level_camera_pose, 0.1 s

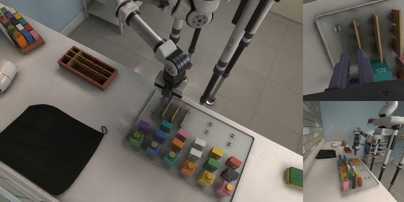R 108 797 436, -1 100 1, 87 1 -49, 14. Base. Camera 901, 5 89 46, 100 -5 0
R527699359499600501587501451014 B500500500

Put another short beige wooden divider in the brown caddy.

R530707358500600501587500451014
